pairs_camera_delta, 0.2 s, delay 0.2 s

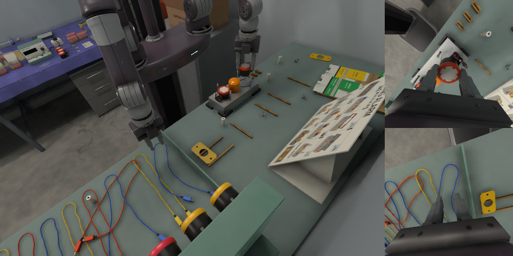R -130 53 664, 13 64 76, 82 -50 28, 29. L 231 -273 822, 13 65 75, 94 16 -30, 50. Base. Camera 618, -13 -64 -75

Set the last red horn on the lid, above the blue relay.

R: position x=+0 y=+0 z=+0 rotation rx=-0.1 ry=+0.0 rz=+0.0 | L: position x=+5 y=+25 z=+30 rotation rx=-0.2 ry=+0.0 rz=-0.1 grip=-10 | base forward=+0 left=+0 turn_left=+0.0
